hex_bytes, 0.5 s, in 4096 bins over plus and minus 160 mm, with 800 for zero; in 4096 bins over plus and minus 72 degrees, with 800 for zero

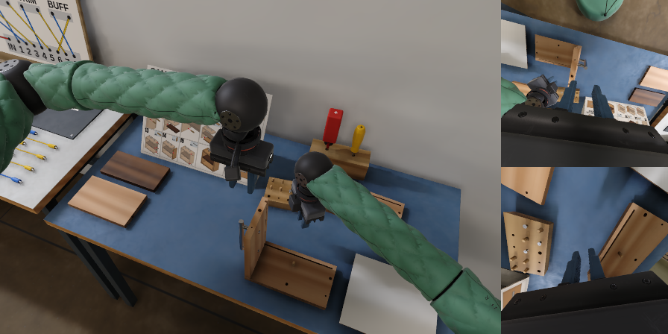R 144 838 522, 0 100 0, 26 0 -96, 16. L -17 593 457, -1 100 -1, -93 0 38, 30. Base. Camera 931, 0 76 65, 100 0 0

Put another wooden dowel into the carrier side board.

A3C44B8807FD8058B8DA28018057FF800800800BA5800800800
